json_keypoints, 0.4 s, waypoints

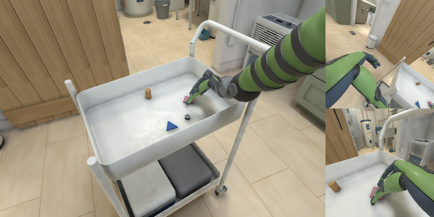R 844 -156 709, 42 45 -79, 80 -60 8, 23, tips 17 12 147, 16 64 144, 6 36 71. L 521 297 921, 53 -58 -61, -63 -76 18, 118, tips 15 27 141, 23 -110 144, 6 -110 144. Camera 368 115 1171, 69 -22 -69, -35 -93 -5
{"right": {"points": [794.6, -210.3, 803.5, 827.4, -143.0, 707.4, 861.5, -168.5, 710.7], "thumb": [17.0, 12.2, 146.5], "index": [15.6, 64.0, 143.5], "middle": [6.4, 35.8, 70.7]}, "left": {"points": [456.5, 366.7, 993.9, 477.3, 244.2, 932.9, 563.8, 349.0, 908.2], "thumb": [15.1, 27.5, 140.9], "index": [23.2, -110.2, 143.8], "middle": [6.1, -110.3, 143.7]}}

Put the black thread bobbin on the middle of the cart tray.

{"right": {"points": [765.0, -208.6, 829.0, 776.9, -135.0, 732.1, 819.0, -154.2, 733.8], "thumb": [15.0, 11.2, 146.5], "index": [15.6, 70.8, 143.5], "middle": [6.3, 34.5, 76.9]}, "left": {"points": [456.3, 366.8, 993.8, 477.2, 244.3, 932.8, 563.7, 349.1, 908.2]}}
